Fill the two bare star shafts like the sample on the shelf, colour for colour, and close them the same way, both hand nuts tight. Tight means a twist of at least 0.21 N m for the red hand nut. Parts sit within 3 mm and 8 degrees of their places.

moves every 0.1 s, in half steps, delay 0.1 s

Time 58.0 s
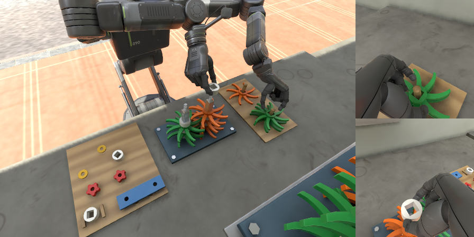C554 R526599357547587482465499406020t515523624i514571625m507545562r490543556l478541551e435552373 L592636367493586450401500514033t515486624i515420625m507456574r490460566l479461559e580584472

R497518503500504500500t501519495 L508516499
R495540504499506498500 L516534496
R497550503 L514542497503500501500
R496542501 L504532499t500497500i500502500
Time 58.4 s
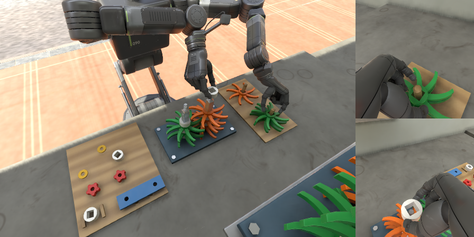C554 R525605357546586481463499407020t514523624i514571625m507545562r490543556l478541551e436554373 L595641366493587450401500514033t515486624i515420625m507456574r490460566l479461559e580586472

R496534501 L498516501t500492500i500508500
R496534501 Lt500488500i500512500
R496546501 Lt500497500i500504500
R498560501 Lt501492499i501507499m500500498r500500498l500500498
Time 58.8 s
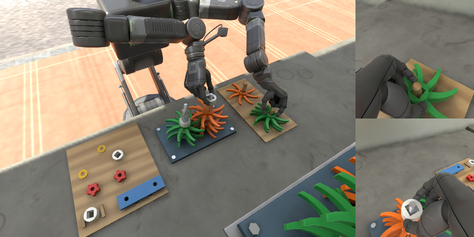C554 R525613357547586481463499407020t515523624i514572625m507545562r490543556l478541551e437558371 L595645366493587451401500514022t515479624i515427625m507456574r490460566l479461559e580588471

R498554501 Lt501485496i502514496m500500497r500500497
R496536501t501514497i503485497 L498496501t501483496i502516496m500500497r500500497l501500497
R496516501t500505499i501495499 L498482501t501480496i502518496m500500497r500500497
Rt500499500i499500500 L498464501m500500497r500500497l501499498
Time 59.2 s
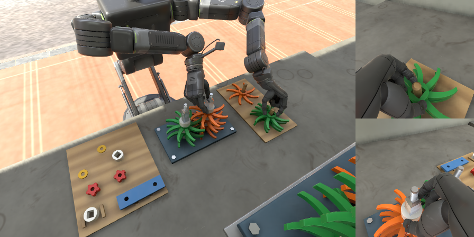C554 R525624357547586481463499407020t514523624i515572625m507545562r490543556l478541551e439563370 L595645366493587451401499514020t515478624i515429625m507456571r490460563l479461556e580588471

Rt500499500i499501500 L496446501t501484497i502516497m500500497r500500497l500499498e500476506
R494494502t501498500i500502500 L496436501t501491498i501510498m500500497r500500497l500500498e500472504
R478478508t500498500i500502500 L493432498t501493499i501508499m500500497r500499497l500500498e498474501
R458460518t500494500i500505500m500499502r500499501l500499501 L484430497t501491498i501510498m500500497r500499497l500499498e497476497
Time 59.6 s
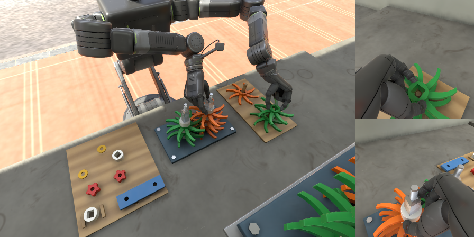C554 R525623357547586481463499407024t515520624i514574625m507545562r490543556l478541551e439563369 L595634366493587451401499514020t515478624i515428625m507456567r490460560l479460554e580584472

R431458528t500494500i500505500m500499506r500499502l501497503 L468434495t501488497i501512497m500500497l500499498e495476493
R411470536t500495500r500498506l500498505 L454438492t501486497i501514497m500499498r500499498e493472488
R399476532m500500506r500499504e429470488 L446442488t502484496i502516496l500499499
R395476523m500500506r500499507l500500502e421472489 L441444486t502482496i503518496m500499499r500499499
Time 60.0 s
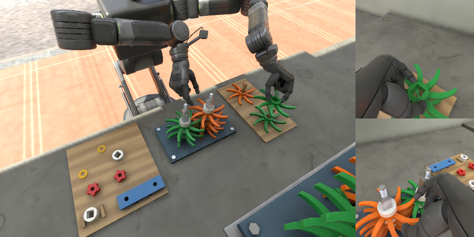C554 R510616363547586481463499407032t515514624i514579625m507544568r490541560l478539555e429557367 L588621365493587451401500514021t515478624i515429625m507456563r490459557l478459551e579578471

R395476505i501501500l500501503e410478489 L439446487t502481495i503519495r499498499
R397480488m500500503r500499503e400488489 L439448487500498500500
R401488465501498502500r500500501l501500502 L440448488
R409500445501496502500l501500501 L440448488
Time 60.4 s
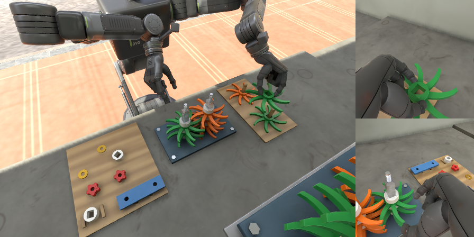C554 R488612363547586481463499407033t515513624i515580625m507544573r490540565l478540558e409552365 L576610362493587451401500513021t515477624i516429625m507455563r490457556l478458551e576572465

R423512426500494500500l501500501 L437450485
R435522418500490500500l500500501 L432456485
R441528413500488500500 L430464486
R443530411500490500500e412542510 L428468485
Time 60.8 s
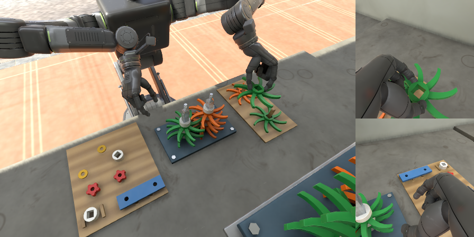C554 R473615347548586484469500405033t515513624i515580625m507544574r490540566l479540559e385559363 L562600359493587451401500513021t515477624i516429625m507455563r489457556l478458551e573567459

R445530412500490500500 L426478485
R448528413500488500500 L424484486e467476457
R448530413500488500500 L426492485
R448528413500490500500 L423496484
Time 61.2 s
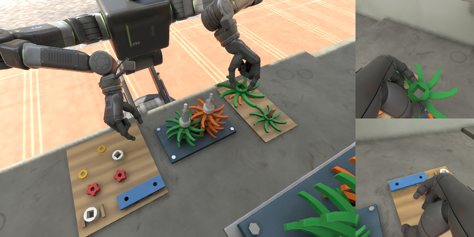C554 R461622328549587489477501403033t515513624i515580625m507544574r490540566l479539559e367568366 L546596355493587451401500513021t515477624i516429625m507455563r489457556l478458551e567562450

R446528414498490501500 L426498485
R446530414498488501500e470522511 L426500485
R448528413499488498500e481516507 L426502485
R450528414499490498500 L424502486
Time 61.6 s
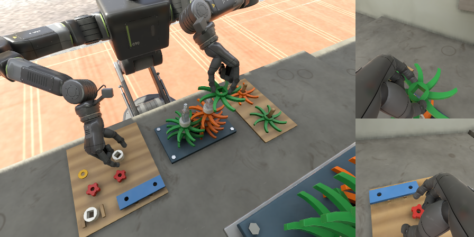C554 R450629309549587493486500401033t515513624i515580625m507544574r490540566l479539559e358576369 L530597351494587451401500513021t515477624i516429625m507455563r489457556l478458551e559560441

R448530415500490500500 L427504487
R450528414498490501500 L426500485e448490458
R450528414498492501500 L429500486e447490460
R449528417 L432498489e450496463
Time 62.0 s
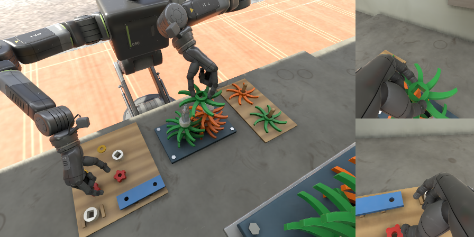C554 R439636290550586497493501400033t515513624i515580625m507544574r490540566l479539559e357579369 L514598347493587451401500513021t515477624i516429625m507455563r489457556l478458551e549559431

R455526425498498501500 L450500491e462502472
R464522439 L468500495e471500481
R480508463 L485496499
hold
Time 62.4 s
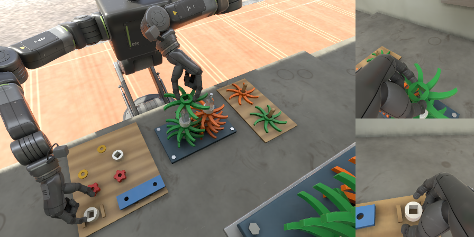C554 R429642275550586498495501400033t515513624i515580625m507544574r490540566l479539559e363583365 L504598345494587451401500513021t515477624i516429625m507455563r489457556l478458551e540558425

hold
R501496504500500500500
R501498502
hold
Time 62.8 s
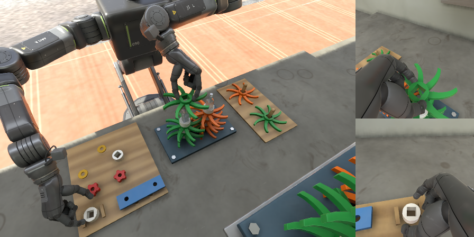C554 R429642274550586498495501400033t515513624i515580625m507544574r490540566l479539559e363584364 L504598345493587451401500513021t515477624i516429625m507455563r489457556l478458551e540558425

hold
hold
R502496506
R502496506 L504498505
R502496506
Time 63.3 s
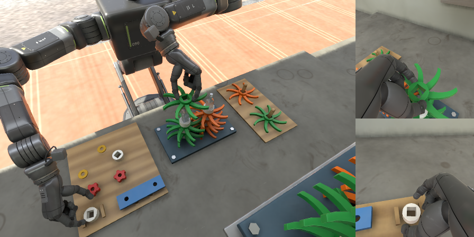C554 R429642274550586498495501400033t515513624i515580625m507544574r490540566l479539559e363584364 L504598345493587451401500513021t515477624i516429625m507455563r489457556l478458551e540558425

hold
hold
R502514493498498501500 L500514504497492499500
R503532484 L498532507496486500500
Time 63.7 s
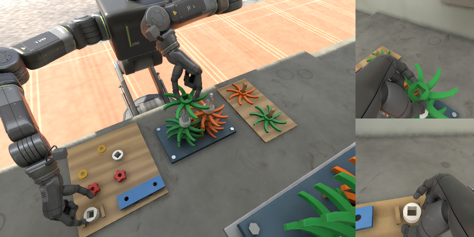C554 R430642274550586498495501400033t515513624i515580625m507544574r490540566l479539559e363584365 L504598345493587451401500513021t515477624i516429625m507455563r489457556l478458551e540558425

R501542487 L498544505
R500534494t501503500i500497500 L500542504t503481495
R501516502t501508500i500492500 L501536504
Rt501512500i500488500 L501532504e496516491
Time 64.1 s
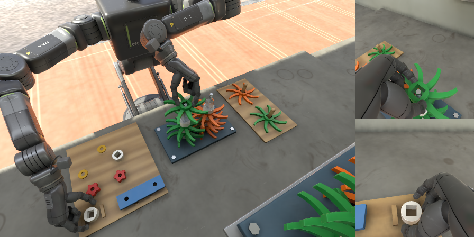C554 R429650271550587498496500400032t515514624i515580625m507544574r490540566l479539559e367588363 L504607346497586449400500507021t516477624i516429625m507455563r489457556l478458551e540562423

Rt500502500i500498500 L501546504e498522490
Rt500507499i501493499m500500499r500500499l500500499 L501558504e500528489
R501498502t501514497i502485496m500500497r500500497l500500497 L501554502e498528488
R501494502t501519495i502481495l501500497 L501538502t501486497i501514497e497518493
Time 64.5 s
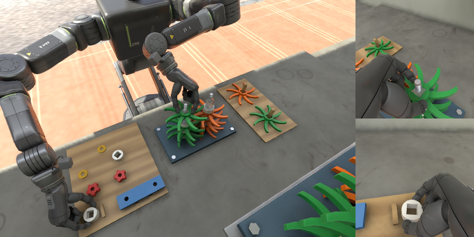C554 R430650272550587498496500400022t515521624i515573625m507544574r490540565l478539559e367588363 L504617346497586449400500507021t517477624i516429625m507455563r489457556l478458551e540567421

R501478504m500500497r500500497 L501518504t500495499i500505499e495512493
R502458506t501520495i502481495m500500497r500500497l501501498 L501504504t500501500i500499500
R509444514500498500500m500500497l500500498 Lt500501500
R522436524500496500500m500500497r500500497l500500498 L500492506t501502500i501498500
